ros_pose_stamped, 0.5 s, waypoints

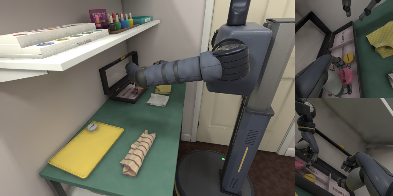R 503 -287 596, 76 1 -65, 65 1 76, 28, tips 15 25 124, 21 68 125, 4 68 125, -12 68 122, -27 71 109. L 600 -137 508, -1 0 -100, -37 93 0, 46, tips 15 -15 124, 24 -75 126, 6 -76 125, -10 -43 55, -22 -42 51. Base. Camera 141 797 1021, 33 -80 -50, -94 -35 -6
right_pose: {position: {x: 0.5029, y: -0.2866, z: 0.5960}, orientation: {x: 0.638, y: 0.645, z: 0.299, w: 0.296}}
right_gripper: {position: 0.0280}
right_thumb: {thumb_x: 0.0152, thumb_y: 0.0251, thumb_z: 0.1244}
right_index: {index_x: 0.0211, index_y: 0.0681, index_z: 0.1253}
right_middle: {middle_x: 0.0040, middle_y: 0.0681, middle_z: 0.1252}
right_ring: {ring_x: -0.0121, ring_y: 0.0683, ring_z: 0.1220}
right_little: {little_x: -0.0275, little_y: 0.0706, little_z: 0.1091}
left_pose: {position: {x: 0.5997, y: -0.1371, z: 0.5084}, orientation: {x: 0.190, y: -0.982, z: -0.001, w: 0.003}}
left_gripper: {position: 0.0455}
left_thumb: {thumb_x: 0.0147, thumb_y: -0.0153, thumb_z: 0.1240}
left_index: {index_x: 0.0239, index_y: -0.0753, index_z: 0.1255}
left_middle: {middle_x: 0.0062, middle_y: -0.0763, middle_z: 0.1254}
left_ring: {ring_x: -0.0098, ring_y: -0.0434, ring_z: 0.0554}
left_little: {little_x: -0.0219, little_y: -0.0416, little_z: 0.0506}
base: {forward: 0.0000, left: 0.0000, turn_left: 0.000}

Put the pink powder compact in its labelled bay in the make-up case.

right_pose: {position: {x: 0.5031, y: -0.2861, z: 0.5962}, orientation: {x: 0.637, y: 0.646, z: 0.299, w: 0.296}}
right_gripper: {position: 0.0278}
right_thumb: {thumb_x: 0.0153, thumb_y: 0.0257, thumb_z: 0.1244}
right_index: {index_x: 0.0211, index_y: 0.0677, index_z: 0.1253}
right_middle: {middle_x: 0.0041, middle_y: 0.0680, middle_z: 0.1252}
right_ring: {ring_x: -0.0121, ring_y: 0.0684, ring_z: 0.1219}
right_little: {little_x: -0.0279, little_y: 0.0713, little_z: 0.1094}
left_pose: {position: {x: 0.5996, y: -0.1417, z: 0.4844}, orientation: {x: 0.194, y: -0.981, z: 0.001, w: 0.002}}
left_gripper: {position: 0.0310}
left_thumb: {thumb_x: 0.0152, thumb_y: -0.0282, thumb_z: 0.1224}
left_index: {index_x: 0.0236, index_y: -0.0691, index_z: 0.1251}
left_middle: {middle_x: 0.0061, middle_y: -0.0696, middle_z: 0.1240}
left_ring: {ring_x: -0.0099, ring_y: -0.0437, ring_z: 0.0552}
left_little: {little_x: -0.0216, little_y: -0.0416, little_z: 0.0505}
